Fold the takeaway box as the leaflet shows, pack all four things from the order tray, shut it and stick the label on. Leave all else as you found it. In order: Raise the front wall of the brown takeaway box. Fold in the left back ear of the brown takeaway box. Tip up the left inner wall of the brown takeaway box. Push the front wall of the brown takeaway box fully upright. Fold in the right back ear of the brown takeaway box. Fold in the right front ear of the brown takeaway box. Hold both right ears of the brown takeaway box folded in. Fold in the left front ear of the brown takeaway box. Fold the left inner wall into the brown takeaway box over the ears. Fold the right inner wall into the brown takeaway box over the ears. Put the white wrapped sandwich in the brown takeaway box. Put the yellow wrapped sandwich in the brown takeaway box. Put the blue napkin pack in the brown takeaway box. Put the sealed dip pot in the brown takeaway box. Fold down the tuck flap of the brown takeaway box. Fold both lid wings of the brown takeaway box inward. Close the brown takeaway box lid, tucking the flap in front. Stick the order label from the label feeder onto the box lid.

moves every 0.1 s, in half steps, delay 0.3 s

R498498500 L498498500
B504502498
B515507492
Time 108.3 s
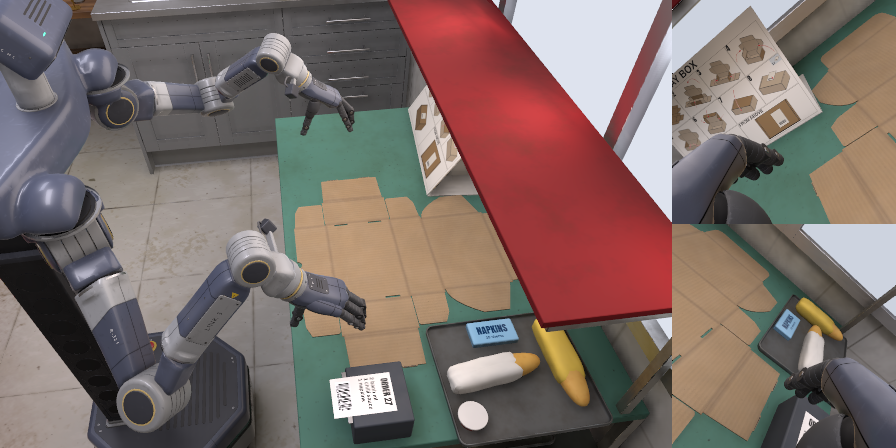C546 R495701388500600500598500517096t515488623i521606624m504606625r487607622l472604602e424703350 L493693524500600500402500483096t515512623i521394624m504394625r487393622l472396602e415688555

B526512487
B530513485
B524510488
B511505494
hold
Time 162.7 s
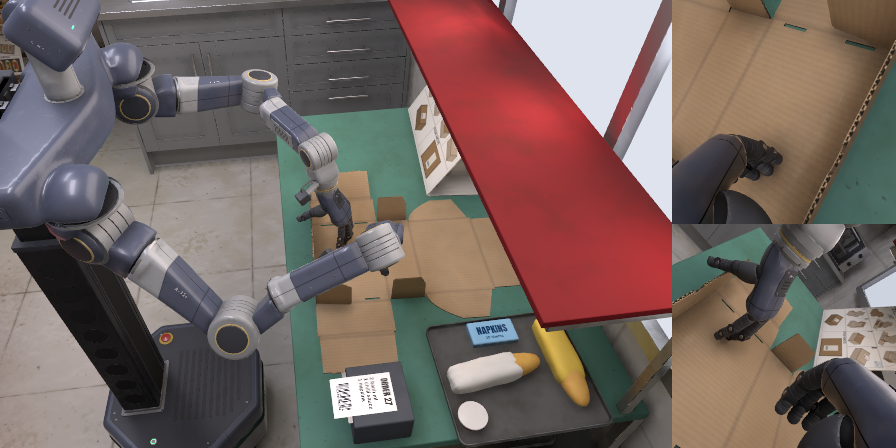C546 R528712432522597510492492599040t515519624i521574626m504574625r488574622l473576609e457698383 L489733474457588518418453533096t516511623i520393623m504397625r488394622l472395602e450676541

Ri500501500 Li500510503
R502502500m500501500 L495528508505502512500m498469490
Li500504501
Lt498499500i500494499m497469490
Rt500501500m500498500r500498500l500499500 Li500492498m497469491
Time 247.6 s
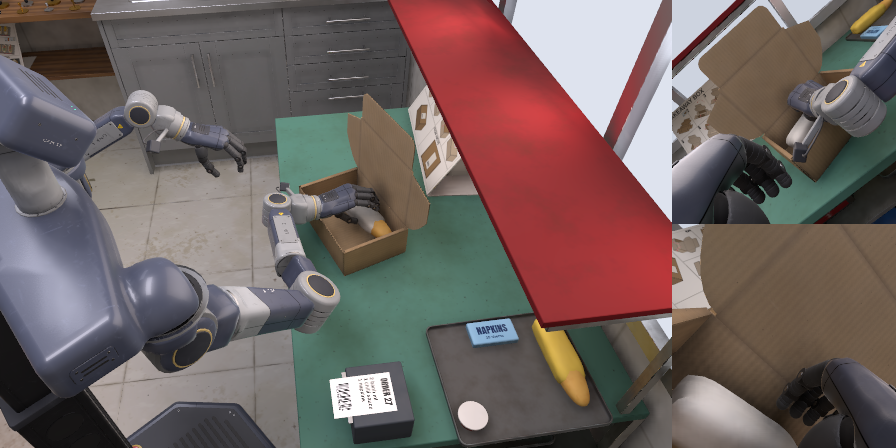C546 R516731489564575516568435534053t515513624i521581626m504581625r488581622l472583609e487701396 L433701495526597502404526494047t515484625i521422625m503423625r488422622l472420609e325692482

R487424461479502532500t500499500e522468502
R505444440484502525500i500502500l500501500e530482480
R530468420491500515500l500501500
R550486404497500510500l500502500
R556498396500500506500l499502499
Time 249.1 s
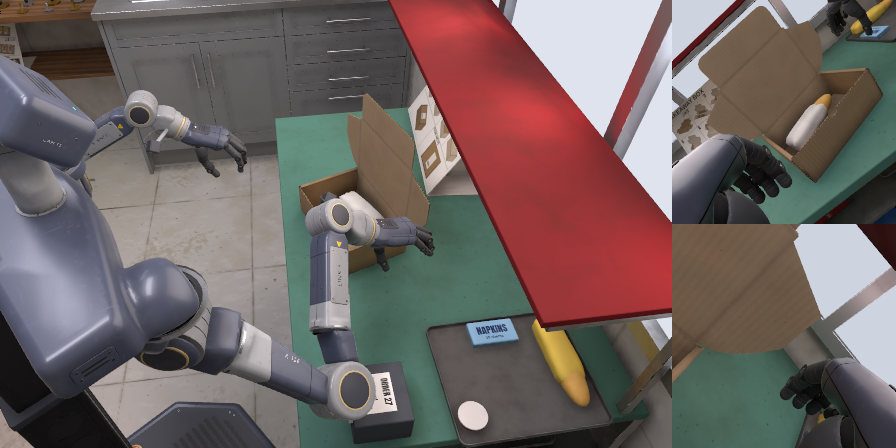C546 R537711432530595498586474543077t515501624i521592625m504592625r487593622l473590609e501703350 L433701495526597502404526494047t515484625i521422625m503423625r488422622l472420609e325692482

R595506443500512502500e502488476
R602510452500514500500e509482489
R604510454500514500500e514480495
R604508454500514500500e518476501
R602506454500514500500
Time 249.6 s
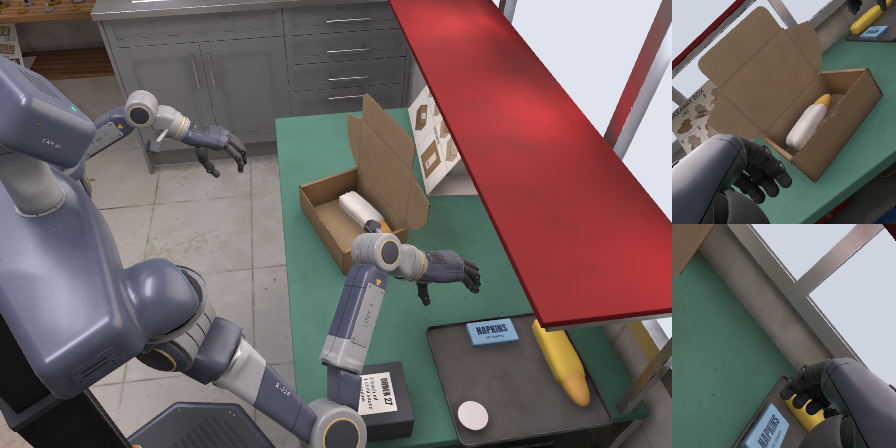C546 R558712411526596496590477538077t515501624i521592625m504592625r487593622l473590609e498703335 L433701495526597502404526494047t515484625i521422625m503423625r488422622l472420609e325692482

R602508454500512500500
R604508456500512500500
R602508456498514500500
R596508459498512500500e528458528
R573504468500510498500e524462524
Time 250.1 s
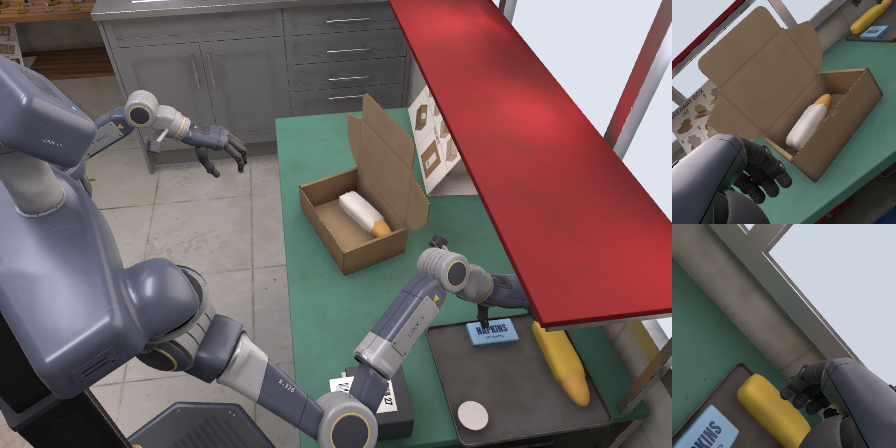C546 R586715398524597493594479527077t515501624i521592625m504592625r487593622l473590609e503697336 L433701495526597502404526494047t515484625i521422625m503423625r488422622l472420609e325692482

R548500480500508498500
R523500492
R506498498
hold
hold
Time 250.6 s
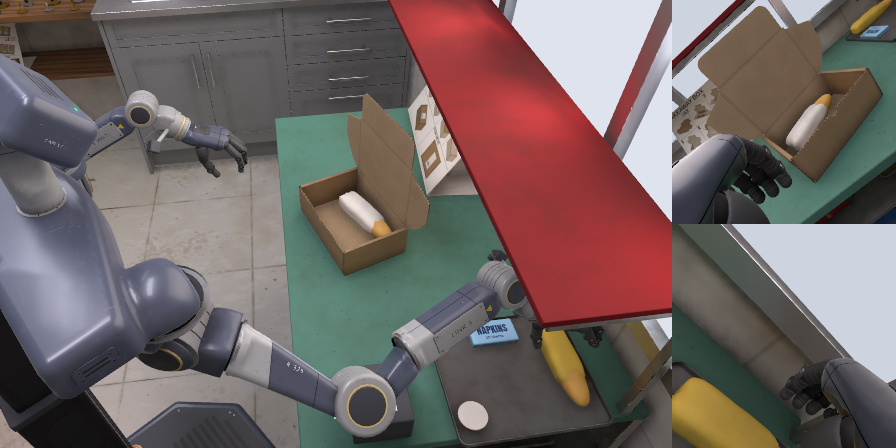C546 R609717388522597490597480517076t515501624i521592625m504592625r487593622l473590609e510687342 L433701495526597502404526494047t515484625i521422625m503423625r488422622l472420609e325692482

hold
hold
R496498502
hold
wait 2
R500514500
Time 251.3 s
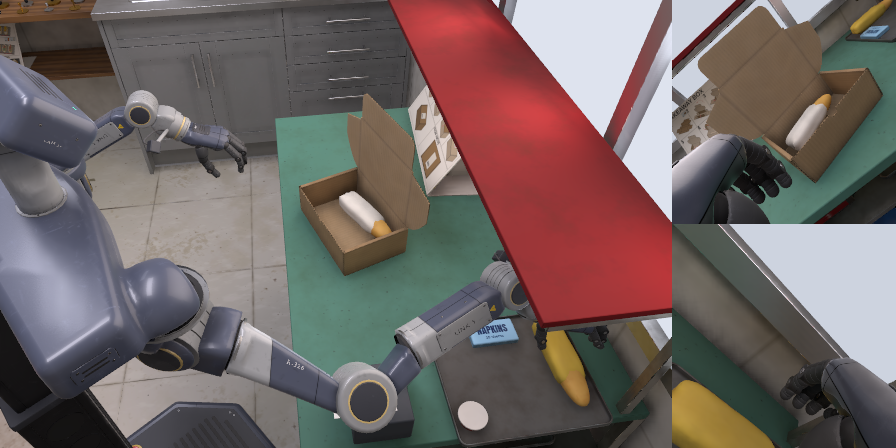C546 R610717388523597490596479517076t515501624i521592625m504592625r487593622l473590609e510687343 L433701495526597502404526494047t515484625i521422625m503423625r488422622l472420609e325692482

R502530500
R506550500500502500500
R510562503t500505500i500495500m500496500r500497500l499496501
R510564503t500512500i500487500m500488500r500489500l499488501
R508554501500502498500t500512500i500487500m500488500
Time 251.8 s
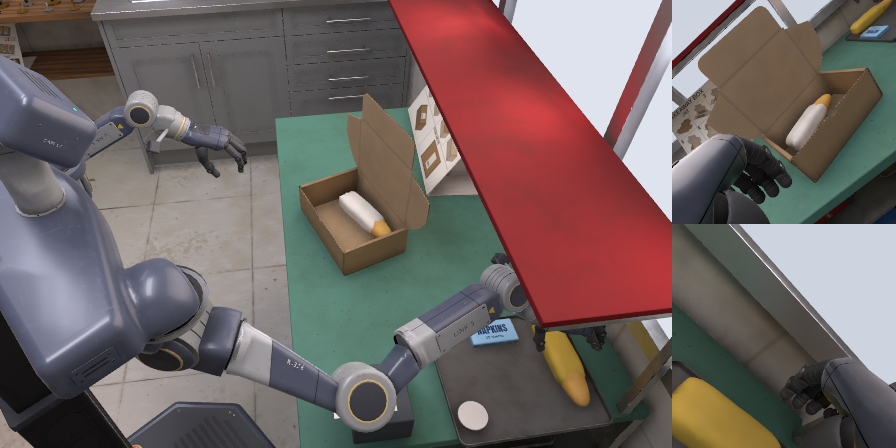C546 R610720388522597490596479517076t515501624i521592625m504592625r487593622l473590609e509688343 L433701495526597502404526494047t515484625i521422625m503423625r488422622l472420609e325692482

R504538500t500512500i500488500m500488500r500489500
R502524498t500509500i499500500m500495500l500501499
R500510500t500498500i500502500m500495500r500495500l500498499
Rt501505500i500496500m500499500r500495500
R498500500t501513498i500491499m501496499r500498499
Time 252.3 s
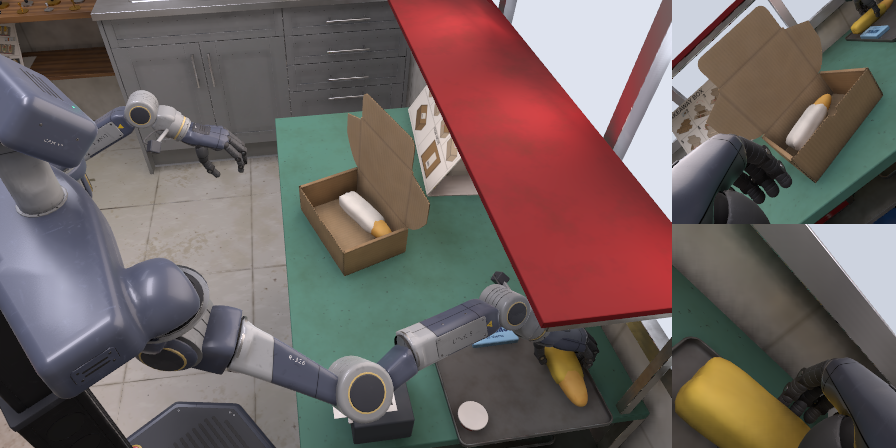C546 R613735389523597489597479515052t515513624i521580625m504580625r487582622l472578610e508691348 L433701495526597502404526494047t515484625i521422625m503423625r488422622l472420609e325692482

R498500498t502521497i500488499m501496499r500497499
Ri500491499
Rt502521497i500489499m500493499l500497500
hold
hold
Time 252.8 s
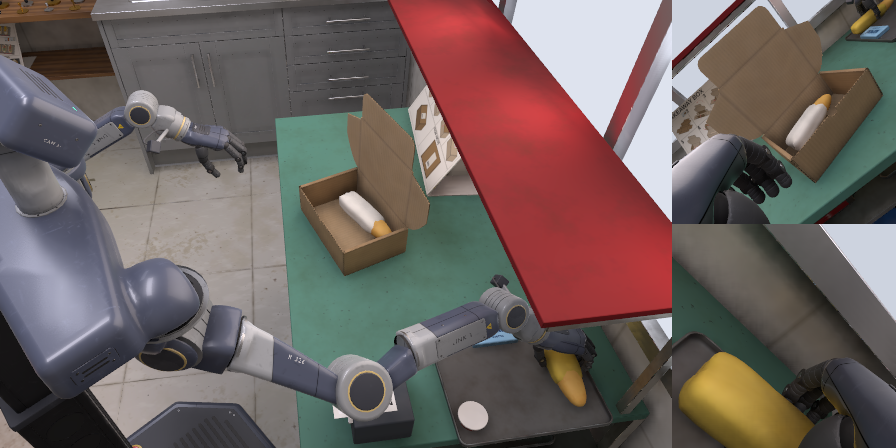C546 R613737389523597489597479515049t515514624i521578625m504578625r487578621l472576609e508692349 L433701495526597502404526494047t515484625i521422625m503423625r488422622l472420609e325692482

R496486500t501521496
R492468497
R488442497e506486480
R480422498
R461418505500496500500
R443428516500494500500
R419452530500490500500
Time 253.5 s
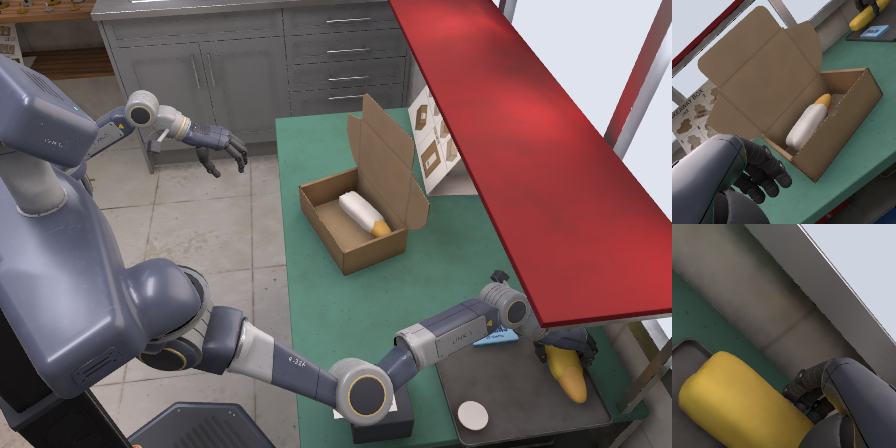C546 R612729388523597489597479515048t516514624i521578626m504578625r487577621l472573609e509690345 L433701495526597502404526494047t515484625i521422625m503423625r488422622l472420609e325692482

R403474540502488500500e478530470
R394486544500486500500e476532474
R390488545500486500500e475532482
R390488545500486500500e477530490
R390488545500486500500e480526496
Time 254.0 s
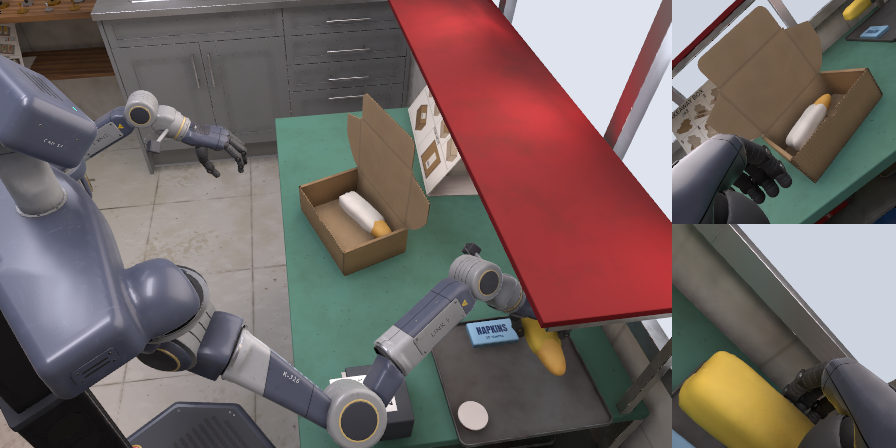C546 R595716394524597491595478521048t516514624i521578626m504578625r487577621l472573609e505694338 L433701495526597502404526494047t515484625i521422625m503423625r488422622l472420609e325692482

R390488547500484500500e484522501
R392490548500484500500e487520507
R394490550502486500500t499521496i499488498r501498500e493516515
R395490554500488500500e500510526
R406492567500492500500e512502545
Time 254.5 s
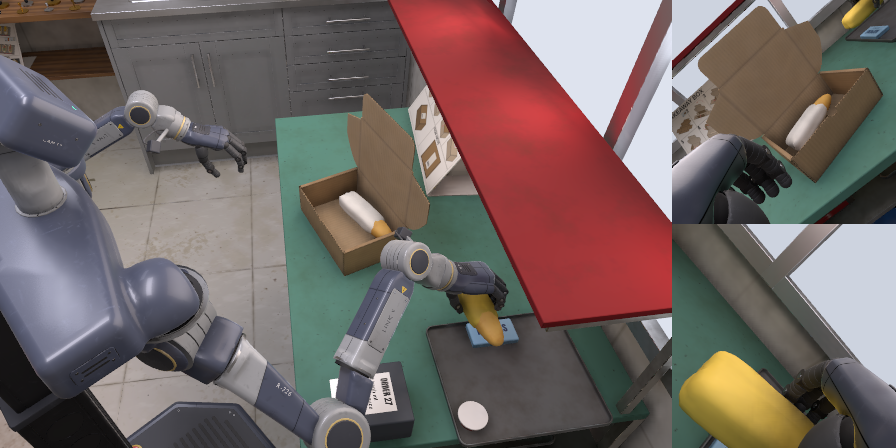C546 R566712407527596495591476534048t516514624i521578626m504578625r487577621l472573609e499702335 L433701495526597502404526494047t515484625i521422625m503423625r488422622l472420609e325691482

R419496580500494502500e519494566
R429500591e522488582
R434500595e519484594
R434500597500500502500e514480599
R434498597e506478601
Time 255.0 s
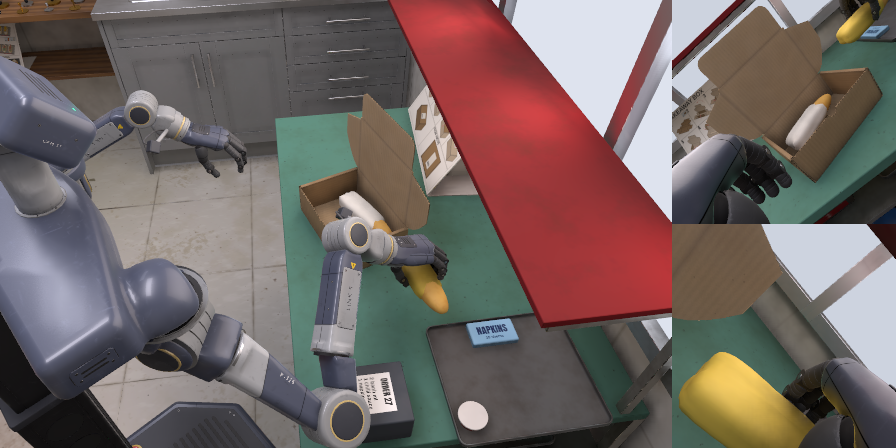C546 R541711424528596498587476543048t515514624i521577625m504578625r488578622l472573609e500704344 L433701495526597502404526494047t515484625i521422625m503423625r488422622l472420609e325692482

R436498597e496478602
R436500595500500502500e486478599
R436500595e478474599
R436498595e472472596
R436498593500498500500e465472591
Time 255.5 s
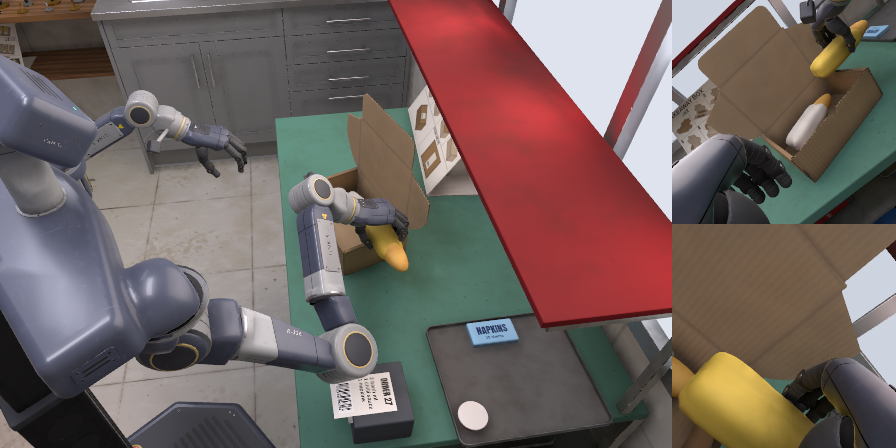C546 R523711451527596497587477543048t515514624i521577625m504578625r488578622l472573609e503699370 L433701495526597502404526494047t515484625i521422625m503423625r488422622l472420609e325692482

R441498586e459474583
R455498567e465478563
R468498544502500502500e475484542
R484498519
hold
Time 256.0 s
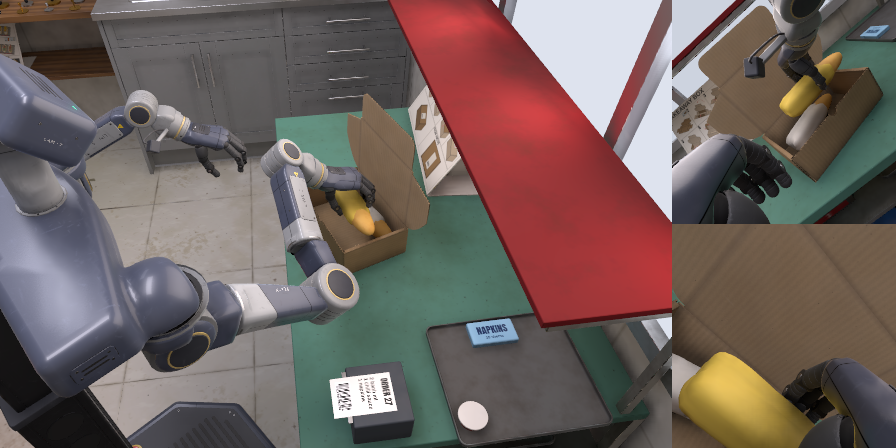C546 R507712477526597496588478543048t515514624i521577625m504578625r488578622l472573609e495691396 L433701495526597502404526494047t515484625i521422625m503423625r488422622l472420609e325691482

hold
hold
R500498498
hold
R498506498498500504500
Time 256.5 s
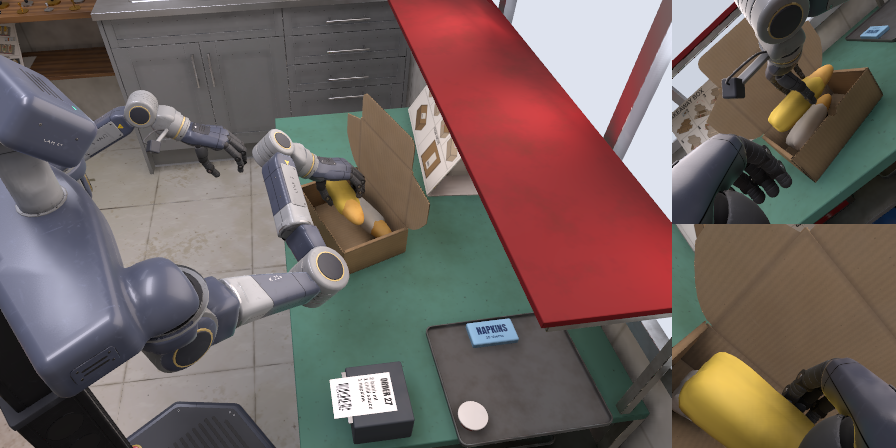C546 R503712484525597497588479543048t515514624i521577625m504578625r488578622l472573609e491689402 L433701495526597502404526494047t515484625i521422625m503423625r488422622l472420609e325692482

R498520496493500513500
R496544494488500523500
R494566494486500529500t501521496i500489498m500493498r500498500
R494576494488500527500
R496574496493500517500
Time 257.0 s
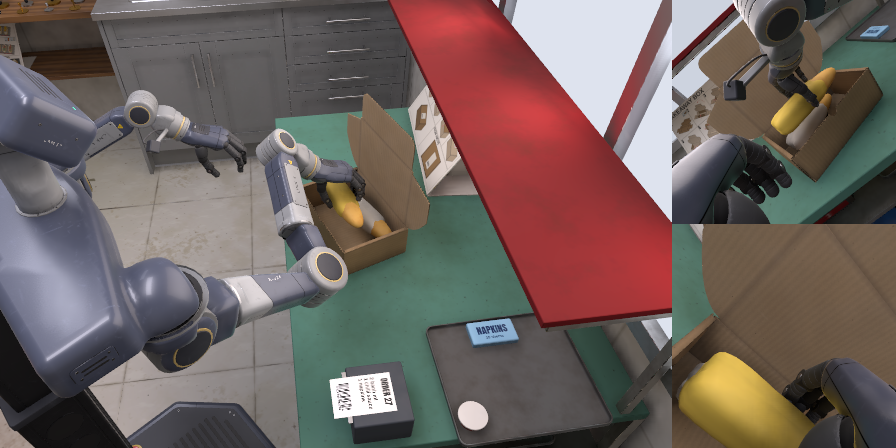C546 R502715484518598493589487544048t515514624i521577625m504578625r488578622l472573609e491690402 L433701495526597502404526494047t515484625i521422625m503423625r488422622l472420609e325692482

R498562496t500511499i500495500m500496500r500499500e492516495
R498544496500500502500t499500500i499500500m500500501r501500500
R500524496t500499500i500501500m500502500r500502500l500502500
R498510498t500498500i500502500m500503500r500503500l500503500
Rt500497500i500504500m500505500r500505500l500505500
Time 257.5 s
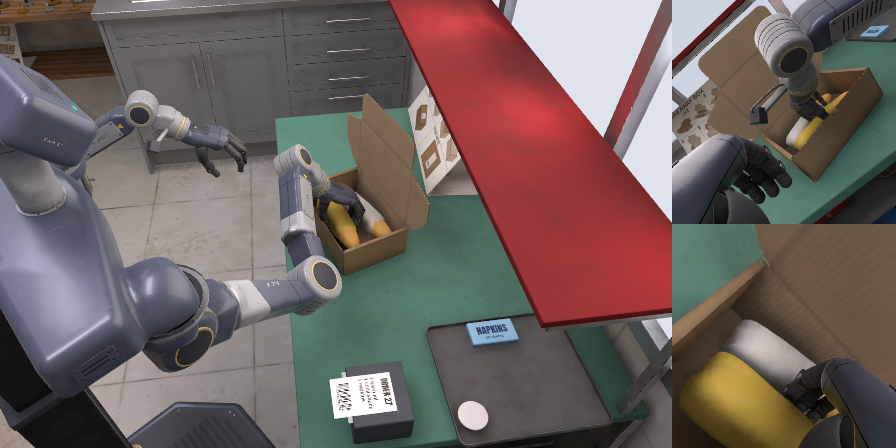C546 R500734483502599485590505544049t515514624i521578626m504578626r488578622l472573609e488695401 L433701495526597502404526494047t515484625i521422625m503423625r488422622l472420609e325692482

Rm500504500
Rm500503500r500502500l500502500
Rm500503500
hold
R502498496m501503500
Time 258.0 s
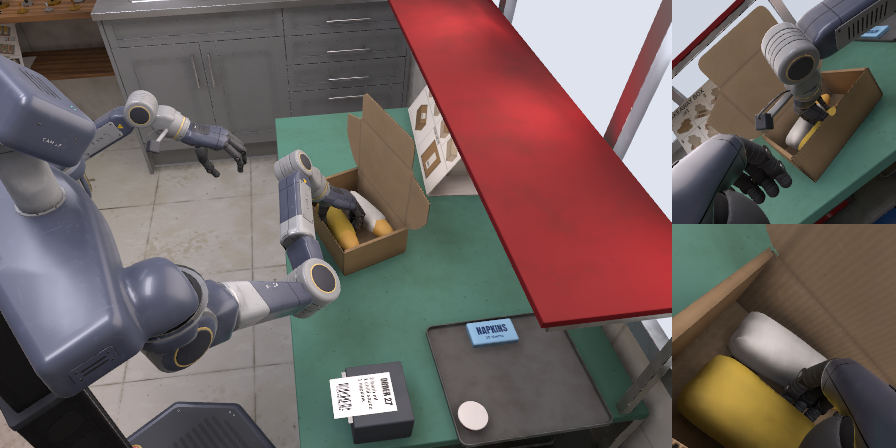C546 R500737483502599485590505544057t515510624i521582625m503581626r488583622l472578609e487696401 L433701495526597502404526494047t515484625i521422625m503423625r488422622l472420609e325692482

R502494496
R500482496t500494500i500507500m501510499r500507500l500513499
R500462498500500498500t500495500m500510499
R502438498505500490500m500509499l500510499
R502414500510500479500m500503500
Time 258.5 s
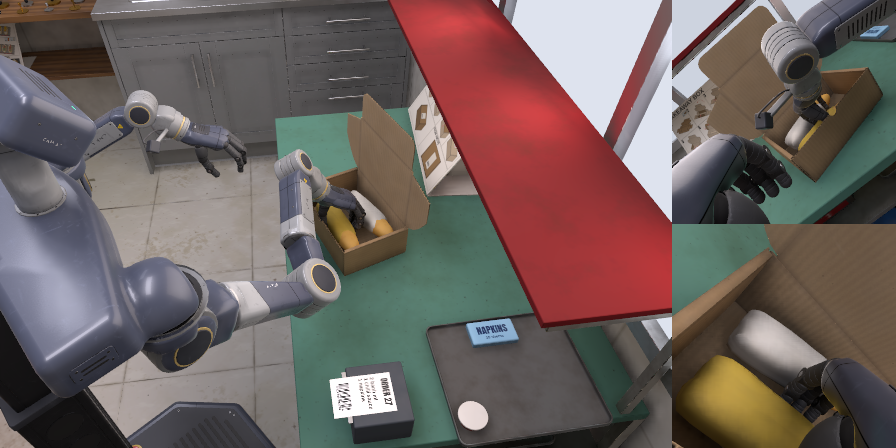C546 R500736482502599485590505544059t515509624i521582625m504584626r488583622l472579609e487696400 L433701495526597502404526494047t515484625i521422625m503423625r488422622l472420609e325692482

R511410489514500473500t500498500i500502500m500500501r500502500l500501500
R522420472514500471500m500498501l500501500e530484480
R538446447508500477500e540496457
R552472422503500486500e543510437
R562492405498502494500
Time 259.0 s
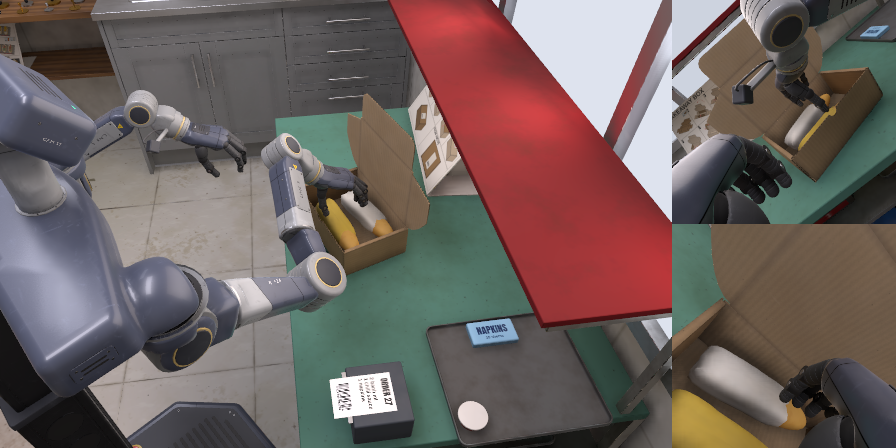C546 R504715481520598494589484543073t514503624i521590626m504592625r488591622l472592608e492691399 L433701495526597502404526494047t515484625i521422625m503423625r488422622l472420609e325692482

R564498399496502498500
R564498399496500498500
R562498399496500496500e524518406
R562498399496502496500e520512405
R564498399494502498500e509512406
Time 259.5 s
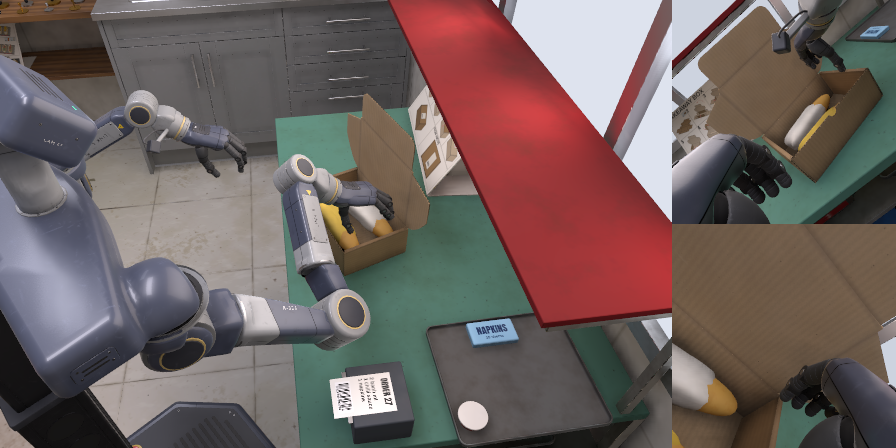C546 R520711457528596494587477543073t514503624i521590626m504591626r488591622l472593608e502697377 L433701495526597502404526494047t515484625i521422625m503423625r488422622l472420609e325692482

R564498399e499514408
R562498399496502498500e493514407
R562500405496498498500e487510411
R561500417494488498500e483506412
R562504433492474499500e482500418
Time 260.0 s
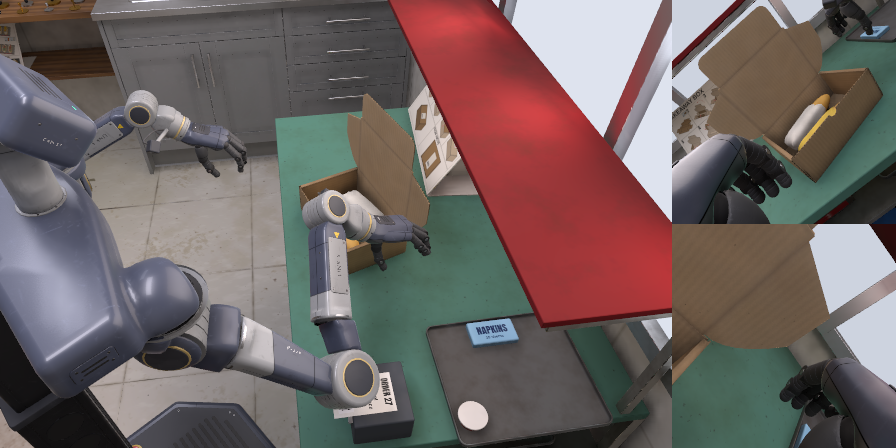C546 R536711432530595491587477543073t514503624i521590626m504591626r488591622l472593608e504700356 L433701495526597502404526494047t515484625i521422625m503423625r488422622l472420609e325692482

R560510453492460503500e486494429
R559512465492450505500e489484437
R559512471490444505500
R558512473490442505500
R558512473492444505500
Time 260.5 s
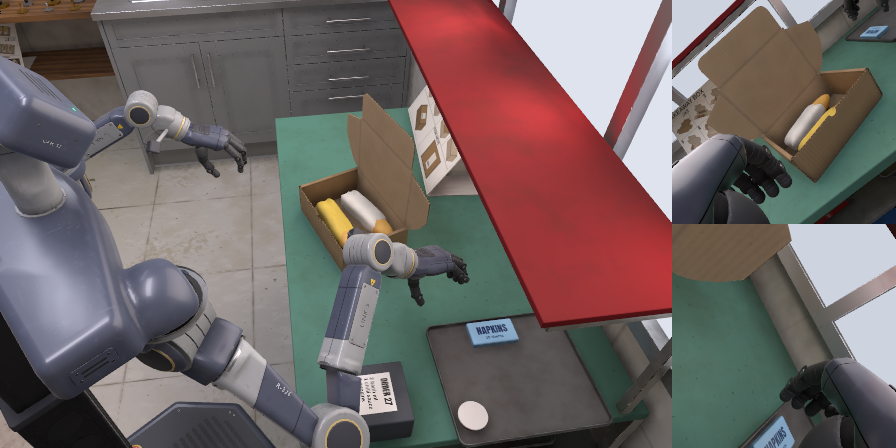C546 R552713414531595492575481563073t514503624i521590626m504591626r488591622l472593608e499701333 L433701495526597502404526494047t515484625i521422625m503423625r488422622l472420609e325692482

R560510473492444505500
R560510473490442505500
R558512475490442505500
R556512476492444505500
R548508480494452506500
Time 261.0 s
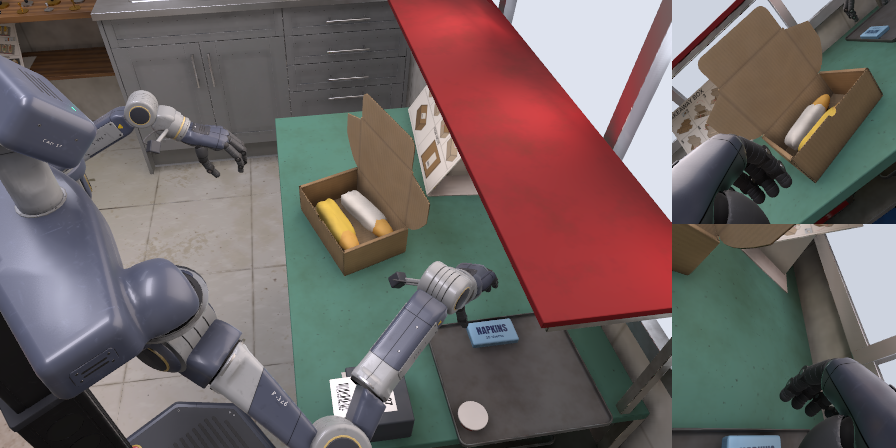C546 R570717405528596499528493596073t514503624i521590626m504591626r488591622l472593608e502691325 L433701495526597502404526494047t515484625i521422625m503423625r488422622l472420609e325692482

R533506485494464504500
R519502489496478500500
hold
hold
hold
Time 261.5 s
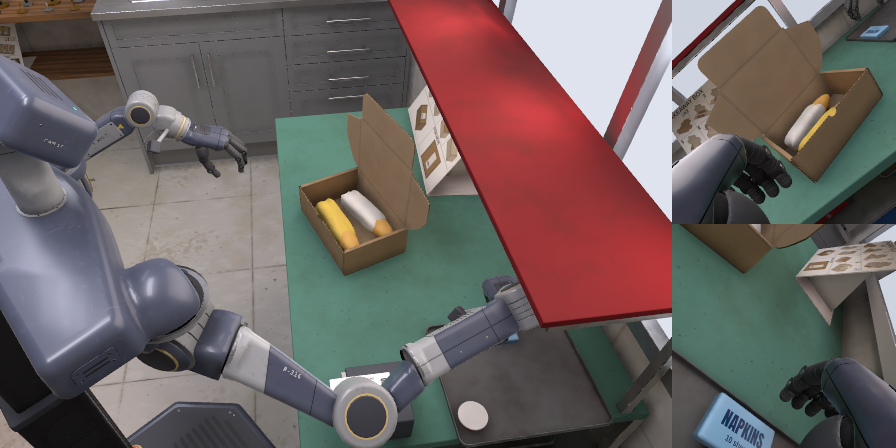C546 R581719401524597503491499600073t514503624i521590626m504591626r488591622l472593608e510683335 L433701495526597502404526494047t515484625i521422625m503423625r488422622l472420609e325692482

hold
R500516502
R500532506500498500500
R499550510
R499562512500498500500t501504500i500496500m500496500r500496500l500496501
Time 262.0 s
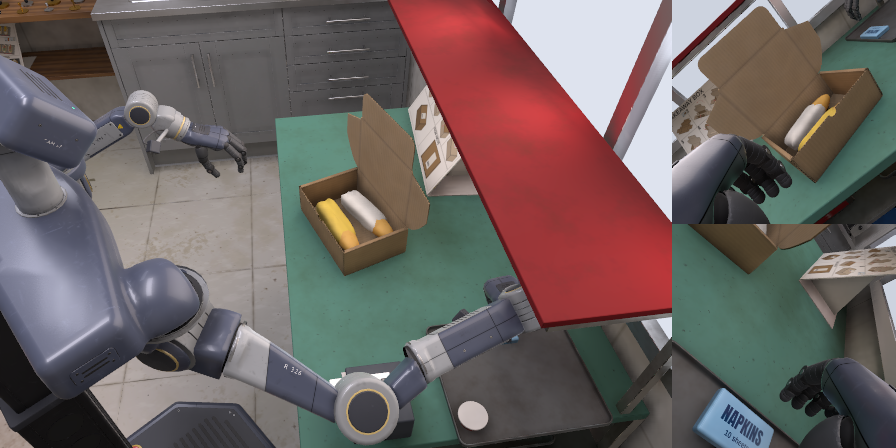C546 R582720401524597503489500599073t514503624i521590626m504591626r488591622l472593608e510682336 L433701495526597502404526494047t515484625i521422625m503423625r488422622l472420609e325692482

R499564512t501511500i500489500m500488500r500489500l500489501
R499554510500498498500t500511500i500489500r500488500l500487501e499512516
R496538506t500511500i500489500m500488500r500488500l500489500
R496522502t500508500i501500500m500494500r500495500l500496500
R496514502t501502500i500499500m500499500r500495500l500497500
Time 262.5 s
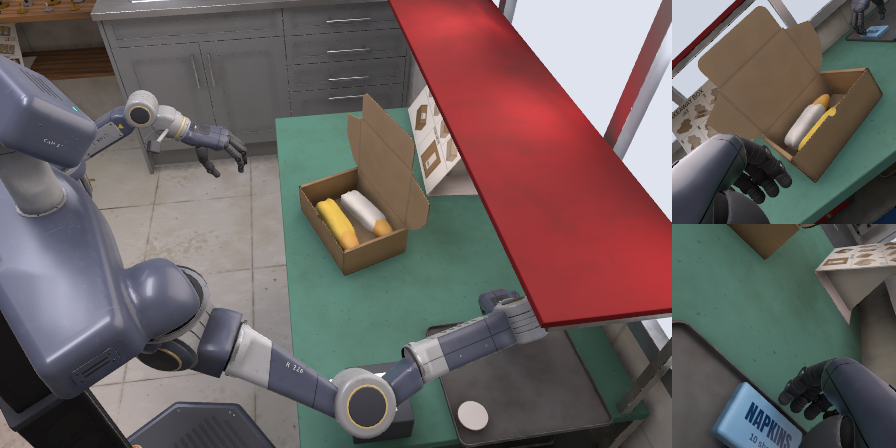C546 R582735404524597503487500599059t515509625i521583626m504584626r488584622l473584609e509687340 L433701495526597502404526494047t515484625i521422625m503423625r488422622l472420609e325692482

Rt501510499i500496500m500499499
Rt502518497i500492499m500497498
Rt502522497i500492499m500496499r500498499
Rt502523496i500490498m500494499r500497499l500498500
hold
R498504502r500498500l500498500
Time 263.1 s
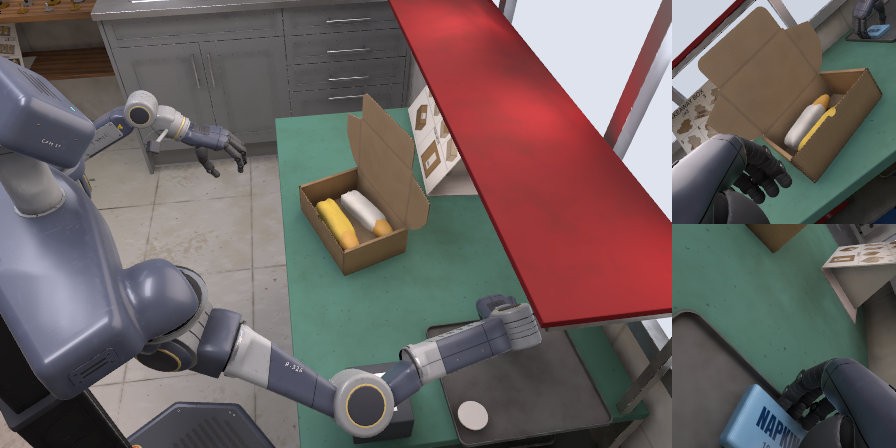C546 R582739404525597504487499599051t515512624i521577625m504578625r488575622l473576609e509689341 L433701495526597502404526494047t515484625i521422625m503423625r488422622l472420609e325692482

Rt501522497
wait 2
R498490498
R498474496
R499444490
R495420486500502500500
R481416488502512500500
R462428499506524498500e484502447
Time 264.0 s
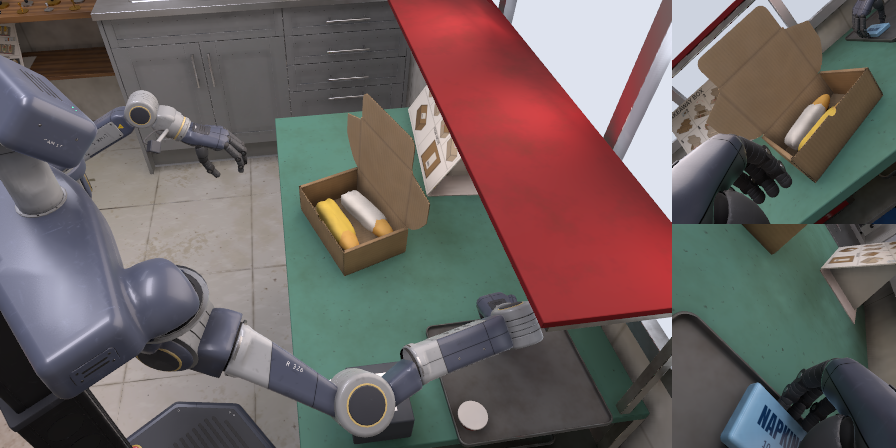C546 R582737404524597504487500599050t515513624i521578625m504578625r488574621l473574609e509688341 L433701495526597502404526494047t515484625i521422625m503423625r488422622l472420609e325692482

R443452514510538497500e469524435
R428472524512548497500
R417478532514554497500
R413478535516556495500
R411478537516556495500
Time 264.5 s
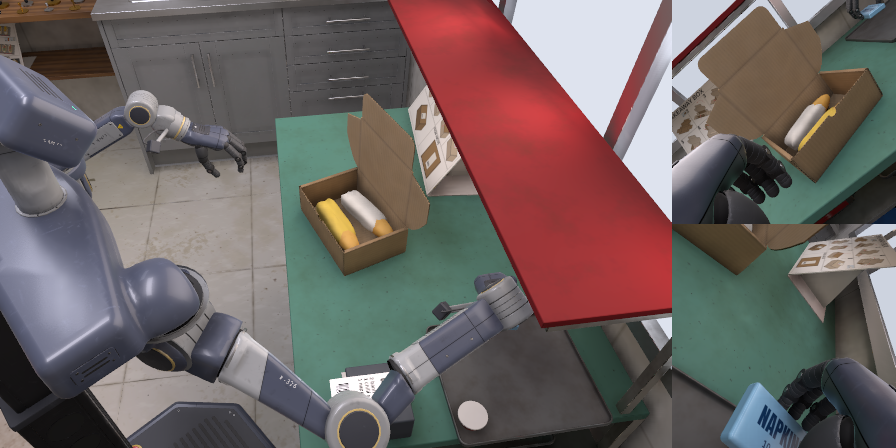C546 R575718403527596503504496600050t515513624i521578625m504578626r488574621l473574609e506687329 L433701495526597502404526494047t515484625i521422625m503423625r488422622l472420609e325692482

R413478537516554495500
R418480544514544497500
R423484556510528499500
R432490575502502500500e527496558
R439496589494480502500t500522497i500488499e537478561
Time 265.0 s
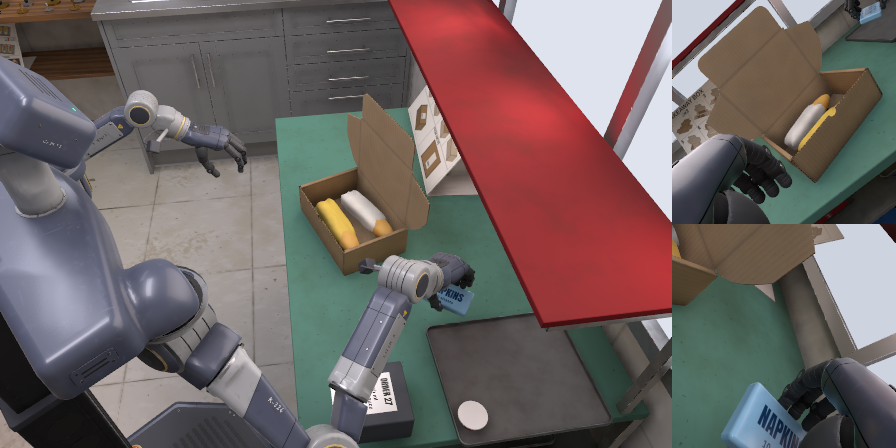C546 R553713413532595501552481584050t515513624i521578625m504578626r488574621l473574609e497698323 L433701495526597502404526494047t515484625i521422625m503423625r488422622l472420609e325692482

R442498598492468501500e539472567
R442500602492462503500e534472573
R442498604492460503500e532468577
R442498604494462504500e526468580
R442500602494462504500e517470584
